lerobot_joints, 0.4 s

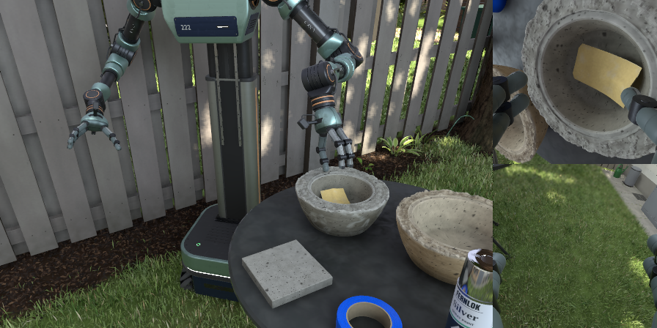R joints -31 41 104 118 -20 -18, 442 -300 859, 79 49 -37, 60 -75 29, 126, tips 0 -75 146, 12 74 147, -12 74 147. L joints -6 46 108 24 -75 51, 489 481 886, 43 27 -86, -69 -52 -51, 87, tips 0 53 146, 12 -51 148, -12 -51 147. Torso joints 750. Camera 1401 528 1330, -86 -27 -44, -28 96 -4
{"right_j1.pos": -31.2, "right_j2.pos": 40.6, "right_j3.pos": 104.3, "right_j4.pos": 118.3, "right_j5.pos": -20.4, "right_j6.pos": -18.1, "right_grip.pos": 100, "right_thumb_x.pos": 0.0, "right_thumb_y.pos": -74.9, "right_thumb_z.pos": 145.6, "right_index_x.pos": 11.5, "right_index_y.pos": 73.6, "right_index_z.pos": 146.7, "right_middle_x.pos": -11.5, "right_middle_y.pos": 73.6, "right_middle_z.pos": 146.7, "left_j1.pos": -6.1, "left_j2.pos": 45.7, "left_j3.pos": 108.0, "left_j4.pos": 23.9, "left_j5.pos": -75.0, "left_j6.pos": 50.7, "left_grip.pos": 69, "left_thumb_x.pos": 0.0, "left_thumb_y.pos": 52.6, "left_thumb_z.pos": 146.1, "left_index_x.pos": 11.5, "left_index_y.pos": -51.2, "left_index_z.pos": 147.5, "left_middle_x.pos": -11.5, "left_middle_y.pos": -51.4, "left_middle_z.pos": 147.4, "t1.pos": 749.7}

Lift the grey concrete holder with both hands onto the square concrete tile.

{"right_j1.pos": -31.3, "right_j2.pos": 40.6, "right_j3.pos": 104.3, "right_j4.pos": 118.3, "right_j5.pos": -20.4, "right_j6.pos": -18.1, "right_grip.pos": 100, "right_thumb_x.pos": 0.0, "right_thumb_y.pos": -74.9, "right_thumb_z.pos": 145.6, "right_index_x.pos": 11.5, "right_index_y.pos": 73.6, "right_index_z.pos": 146.8, "right_middle_x.pos": -11.5, "right_middle_y.pos": 73.6, "right_middle_z.pos": 146.8, "left_j1.pos": 5.8, "left_j2.pos": 36.6, "left_j3.pos": 104.3, "left_j4.pos": 17.9, "left_j5.pos": -83.2, "left_j6.pos": 59.3, "left_grip.pos": 100, "left_thumb_x.pos": 0.0, "left_thumb_y.pos": 75.9, "left_thumb_z.pos": 145.3, "left_index_x.pos": 11.5, "left_index_y.pos": -74.3, "left_index_z.pos": 146.6, "left_middle_x.pos": -11.5, "left_middle_y.pos": -73.4, "left_middle_z.pos": 146.4, "t1.pos": 749.7}
